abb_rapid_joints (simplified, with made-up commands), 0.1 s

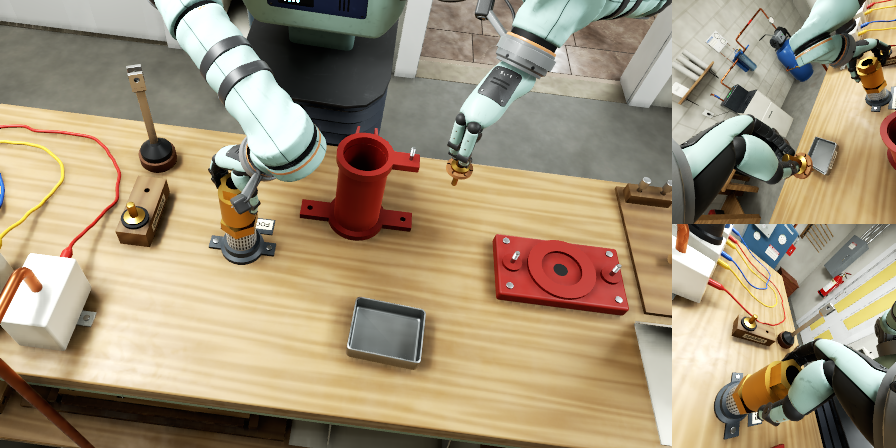R joints 124 16 -114 48 -109 144 -65, 551 -45 143, 0 0 -100, -59 -81 0, 56, tips 12 5 104, 18 74 106, 3 73 106. L joints 104 87 -62 103 125 -84 40, 551 253 302, 0 0 -100, -88 48 0, 6, tips 13 -30 104, 17 -48 105, 3 -47 105. Torso joints 157. Base. Camera 1055 132 803, -59 -3 -81, -14 99 7
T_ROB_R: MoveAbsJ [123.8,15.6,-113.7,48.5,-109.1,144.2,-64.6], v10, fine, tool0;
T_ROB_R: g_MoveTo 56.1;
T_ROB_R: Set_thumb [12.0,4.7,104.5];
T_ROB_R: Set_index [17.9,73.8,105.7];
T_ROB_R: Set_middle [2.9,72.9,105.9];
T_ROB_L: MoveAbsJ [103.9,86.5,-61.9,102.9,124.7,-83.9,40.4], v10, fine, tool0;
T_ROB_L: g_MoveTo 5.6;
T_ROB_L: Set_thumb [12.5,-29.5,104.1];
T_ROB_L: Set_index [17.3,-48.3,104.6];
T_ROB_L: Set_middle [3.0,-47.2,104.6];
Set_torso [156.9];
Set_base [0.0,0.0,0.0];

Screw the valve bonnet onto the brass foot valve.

T_ROB_R: MoveAbsJ [123.7,15.7,-113.7,48.6,-109.1,144.1,-64.4], v10, fine, tool0;
T_ROB_R: g_MoveTo 58.1;
T_ROB_R: Set_thumb [12.6,3.6,104.4];
T_ROB_R: Set_index [17.9,74.8,105.7];
T_ROB_R: Set_middle [2.9,73.7,105.0];
T_ROB_L: MoveAbsJ [104.0,86.5,-61.9,102.9,124.7,-83.9,40.4], v10, fine, tool0;
T_ROB_L: g_MoveTo 0.0;
T_ROB_L: Set_thumb [13.1,-36.9,102.0];
T_ROB_L: Set_index [16.9,-43.6,102.9];
T_ROB_L: Set_middle [3.4,-43.7,103.0];
Set_base [-0.2,-0.1,0.0];
